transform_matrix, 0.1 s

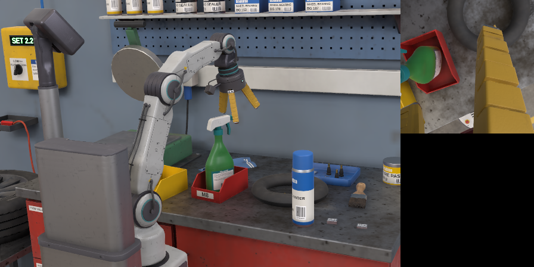R 473 -125 1203, 25 -8 -96, -22 -98 2, 97. Camera -1217 -929 1630, 84 47 -25, 48 -88 -5
matrix: 0.942 -0.220 0.254 0.473 -0.207 -0.975 -0.078 -0.125 0.265 0.020 -0.964 1.203; gripper: 0.097

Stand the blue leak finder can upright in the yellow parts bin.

matrix: 0.845 -0.473 0.249 0.446 -0.458 -0.881 -0.117 -0.178 0.275 -0.015 -0.961 1.198
